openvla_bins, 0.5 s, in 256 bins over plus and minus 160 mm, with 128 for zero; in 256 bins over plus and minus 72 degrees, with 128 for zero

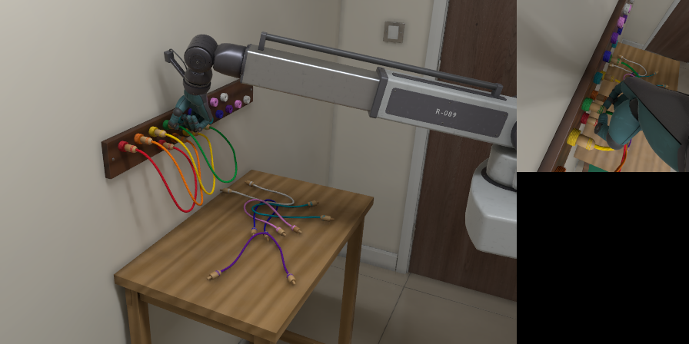R -208 -101 1354, -58 80 15, 43 14 89, 0, tips 16 37 103, 19 60 103, 7 32 70, -8 28 64, -17 31 57. Base. Camera 784, 1 -91 -42

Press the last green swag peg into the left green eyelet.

156 124 129 128 125 123 0 127 119 132 127 136 132 128 128 128 128 128 128 128 128 128 128 128 128
